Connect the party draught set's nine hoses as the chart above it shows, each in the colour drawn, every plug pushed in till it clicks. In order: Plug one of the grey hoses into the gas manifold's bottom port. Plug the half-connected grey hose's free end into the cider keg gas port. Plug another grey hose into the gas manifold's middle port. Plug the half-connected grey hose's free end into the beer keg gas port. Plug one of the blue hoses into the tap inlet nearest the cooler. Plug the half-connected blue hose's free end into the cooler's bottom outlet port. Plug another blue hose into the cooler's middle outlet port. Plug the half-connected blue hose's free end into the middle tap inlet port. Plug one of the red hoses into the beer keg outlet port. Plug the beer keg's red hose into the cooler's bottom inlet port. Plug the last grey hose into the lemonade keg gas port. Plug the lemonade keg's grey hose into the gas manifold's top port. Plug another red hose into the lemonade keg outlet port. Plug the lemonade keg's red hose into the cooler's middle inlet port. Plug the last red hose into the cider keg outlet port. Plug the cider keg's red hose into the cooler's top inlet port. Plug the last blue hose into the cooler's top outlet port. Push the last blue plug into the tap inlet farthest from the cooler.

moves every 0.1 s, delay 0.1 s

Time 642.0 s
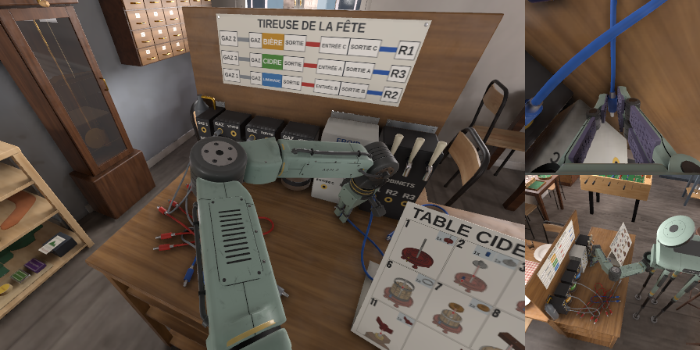C539 R564635370499597524412510454015e479562330

hold
R500489500e500491498
R500477499500502500500e498486496
R498469497499512501500e494485494
R496471494498522503500e489488493
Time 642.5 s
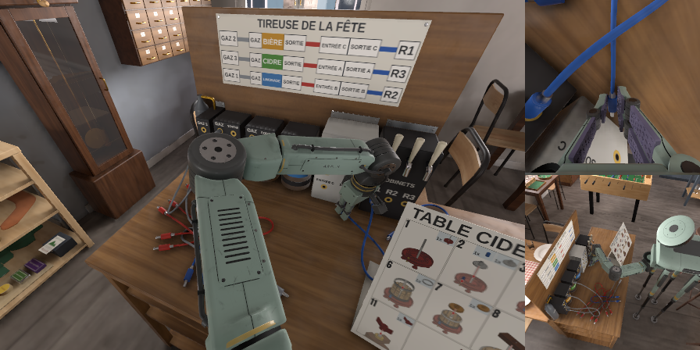C539 R564629370500597524411510456015e478558328

R494478493498531504500e485494493
R494486491499537504500e485499494
R493492491499539504500e485503495
R494493494500538504500e488503496
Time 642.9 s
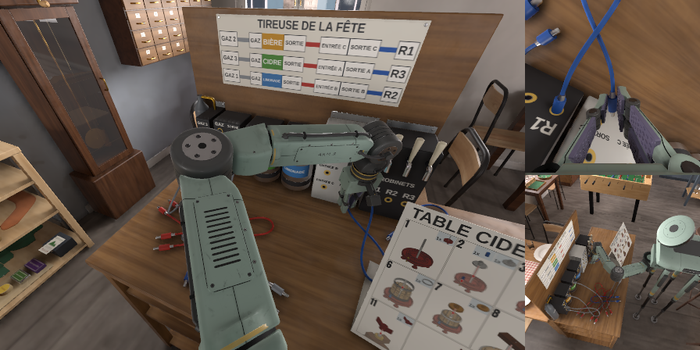C539 R561621366505598521400505500015e472557326

R498498503500530504500
R504503512500521503500
R506506516500511502500
R506505514
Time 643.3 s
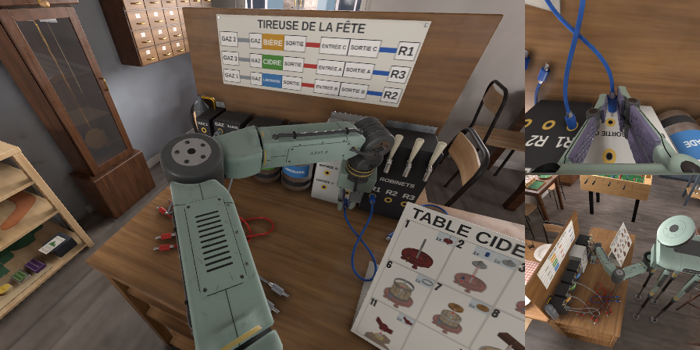C539 R561621369508598519407500537015e472560327

R503503508
hold
hold
hold
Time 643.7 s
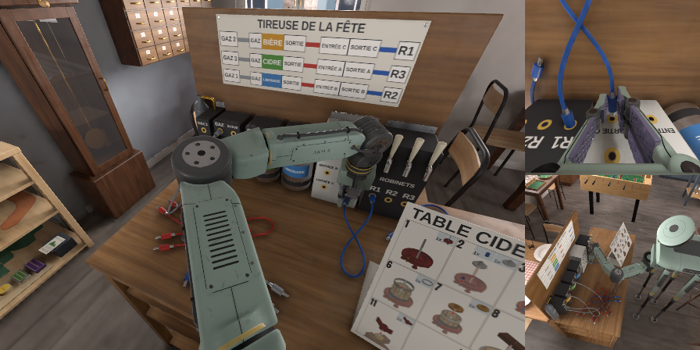C539 R562622372508598519408500538015e473561328

hold
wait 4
R501499502499501500500
R502499505
R503499506499501500500
